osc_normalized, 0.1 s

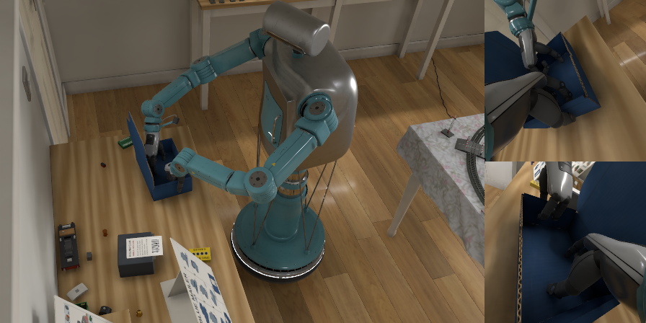R 566 -32 16, -19 12 -98, 54 84 0, 46, tips 18 5 124, 16 89 125, 6 43 73. L 523 106 36, -3 12 -99, -38 92 12, 2, tips 11 -27 124, 26 -49 117, 6 -40 73. Base. Camera 744 1349 1453, -25 -66 -71, -96 29 7

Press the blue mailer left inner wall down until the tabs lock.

[0.000, 0.000, 0.000, 0.000, 0.000, 0.000, 0.08, 0.000, 0.000, 0.000, 0.000, 0.000, 0.000, 0.000, 0.000, 0.000, 0.005, 0.000, 0.017, 0.044, 0.020, -0.003, 1.00, 0.007, -0.054, -0.025, -0.010, -0.014, 0.008, 0.001, 0.006, -0.009, 0.000, 0.000, 0.000]
